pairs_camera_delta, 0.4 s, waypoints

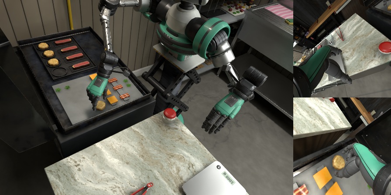R -225 27 1051, -14 68 72, -43 62 -66, 47, tips 14 4 124, 15 89 125, 6 44 74, -10 40 66, -22 39 59. L 269 90 873, -14 68 72, 76 -40 52, 96, tips 15 12 123, 21 -106 124, 4 -106 125, -13 -107 122, -28 -104 102. Base. Camera 848, 14 -68 -72

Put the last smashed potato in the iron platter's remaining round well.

R: position x=-2 y=+8 z=+7 rotation rx=+0.0 ry=-0.1 rz=+0.0 grip=-11 thumb thumb_x=+0 thumb_y=+8 thumb_z=+0 index index_x=+0 index_y=-8 index_z=+0 middle middle_x=+0 middle_y=+0 middle_z=-1 ring ring_x=+0 ring_y=+0 ring_z=-1 little little_x=+0 little_y=+0 little_z=+0 | L: position x=+0 y=+0 z=+0 | base forward=+0 left=+0 turn_left=+0.0
